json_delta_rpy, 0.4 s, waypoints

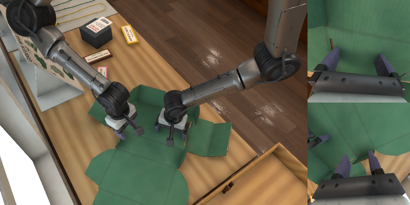R 227 -14 87, -4 16 -99, 100 -5 -5, 48. L 101 100 15, 0 0 -100, 28 -96 0, 93. Base. Camera 551 313 858, -50 -33 -80, -57 82 2

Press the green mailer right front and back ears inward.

{"right": {"position": {"x": 5.0, "y": -18.6, "z": 2.7}, "rotation": {"roll": -4.9, "pitch": -1.8, "yaw": 10.0}, "grip": 1.00}, "left": {"position": {"x": 1.8, "y": -20.1, "z": 12.9}, "rotation": {"roll": 0.2, "pitch": -0.2, "yaw": -0.1}}, "base": {"forward": 0.0, "left": 0.1, "turn_left": 0.0}}
